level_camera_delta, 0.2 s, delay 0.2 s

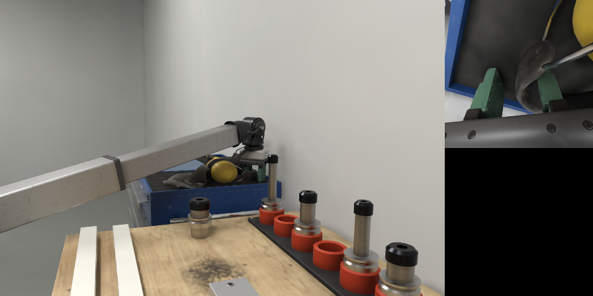R 122 290 1321, 7 100 6, -85 3 53, 41. Camera 369, 0 14 99, 100 0 0

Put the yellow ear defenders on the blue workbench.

R499501500494500507478
